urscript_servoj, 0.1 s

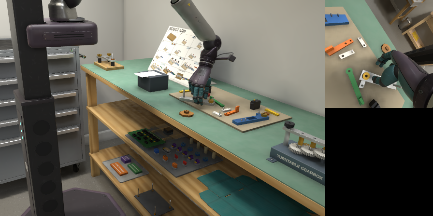R joints 33 77 12 61 -34 64 150, 516 -299 887, 18 9 -98, -90 -37 -21, 37, tips 15 21 124, 23 73 126, 6 73 125, -10 40 66, -22 40 58. Torso joints 876. Base. Camera -306 -1202 1301, 53 77 -36, 83 -55 4
servoj([0.5835, 1.3454, 0.2101, 1.0719, -0.6003, 1.1197, 2.6116])
rq_move(156)
set_thumb([0.015, 0.021, 0.124])
set_index([0.023, 0.073, 0.126])
set_middle([0.006, 0.073, 0.125])
set_ring([-0.010, 0.040, 0.066])
set_little([-0.022, 0.040, 0.058])
set_torso([0.876])
set_base([0.000, 0.000, 0.0000])

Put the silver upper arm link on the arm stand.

servoj([0.4893, 1.4464, 0.1524, 0.8890, -0.6013, 1.3471, 2.6393])
rq_move(157)
set_thumb([0.015, 0.020, 0.124])
set_ring([-0.010, 0.040, 0.065])
set_little([-0.021, 0.040, 0.059])
set_base([0.000, 0.000, -0.0001])
